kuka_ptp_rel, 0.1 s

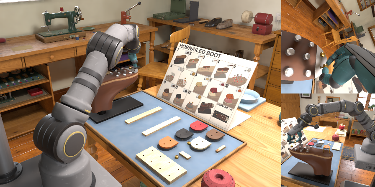R joints -13 42 31 63 -22 42 -17, 571 331 193, 17 -12 -98, 58 82 0, 3, tips 15 27 90, 15 48 92, 6 37 56. Torso joints 501. Base. Camera -140 -553 609, 58 69 -43, 76 -64 -1

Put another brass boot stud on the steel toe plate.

PTP_REL {A1 0.00, A2 -0.07, A3 -0.10, A4 0.60, A5 -0.07, A6 -0.53, A7 0.20}
GRIP(0.4)
